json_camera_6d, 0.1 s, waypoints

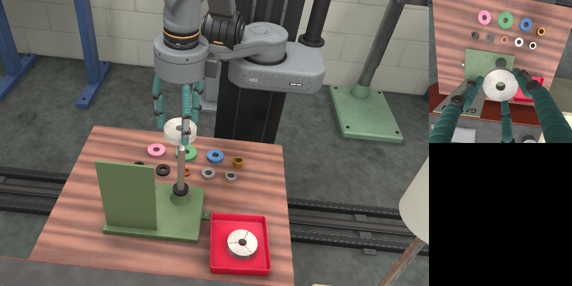R -74 -36 799, -7 73 68, 68 -46 57, 69. Base. Camera 1499, 8 -74 -67
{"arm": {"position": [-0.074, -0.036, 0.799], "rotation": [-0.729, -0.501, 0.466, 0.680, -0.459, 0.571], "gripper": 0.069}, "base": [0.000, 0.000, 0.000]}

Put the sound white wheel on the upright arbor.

{"arm": {"position": [-0.071, -0.021, 0.811], "rotation": [-0.730, -0.497, 0.470, 0.680, -0.460, 0.570], "gripper": 0.060}, "base": [0.000, 0.000, 0.000]}
